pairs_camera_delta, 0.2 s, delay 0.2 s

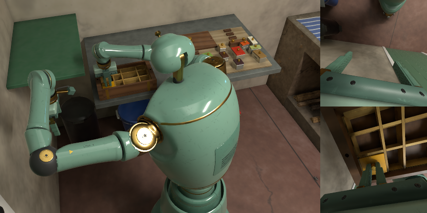R -271 -119 1583, 2 69 72, 96 -21 17, 12. L -404 58 1198, 2 70 72, 18 70 -69, 110. Base. Camera 1124, -2 -69 -72

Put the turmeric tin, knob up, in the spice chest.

R: position x=+0 y=+3 z=+2 rotation rx=+0.0 ry=+0.4 rz=+0.3 grip=+12 | L: position x=+0 y=+0 z=+0 | base forward=+0 left=+0 turn_left=+0.0
